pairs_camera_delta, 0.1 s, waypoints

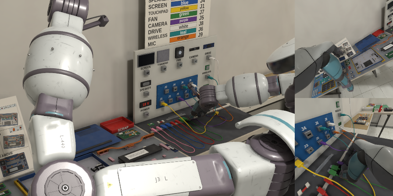R 225 96 2065, -47 65 60, 64 -22 74, 9, tips 24 38 133, 26 79 135, 9 54 93. L -246 -41 1167, -1 93 38, 63 30 -72, 119, tips 21 14 152, 30 -130 154, 6 -130 154. Base. Camera 887, 1 -93 -38

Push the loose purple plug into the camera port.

R: position x=-8 y=+7 z=+12 rotation rx=-4.5 ry=+6.6 rz=-1.9 grip=-1 thumb thumb_x=+0 thumb_y=+1 thumb_z=+0 index index_x=+0 index_y=-1 index_z=+0 middle middle_x=+0 middle_y=+0 middle_z=-1 | L: position x=-1 y=+1 z=+1 | base forward=+0 left=+0 turn_left=+0.0
